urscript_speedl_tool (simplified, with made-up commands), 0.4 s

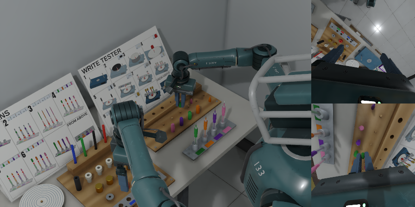R 52 1180 1307, -1 100 0, -95 -1 31, 11. L -101 931 766, 0 100 0, -27 0 -96, 110. Base. Camera 2134, -3 67 74, 100 4 0

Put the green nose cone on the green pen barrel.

right: speedl(in_tool([0.111, -0.080, -0.097, 0.00, 0.00, -0.68]), a=5)
right: rq_move(238)
left: speedl(in_tool([0.000, 0.000, 0.000, 0.00, 0.00, 0.00]), a=5)
left: rq_move(0)
set_base([0.000, 0.000, 0.000])
